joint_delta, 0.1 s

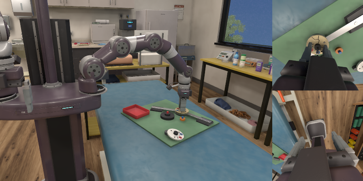R joints -22 -6 23 108 0 55 22, 341 -75 277, 0 0 -100, 0 -100 0, 94. L joints 94 55 17 62 0 46 -24, 24 701 48, 0 1 -100, 94 -34 0, 39. Torso joints 602. Base. Camera 943 119 518, -90 29 -33, 30 95 1

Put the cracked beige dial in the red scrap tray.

L500501500499500501500476 B500500500
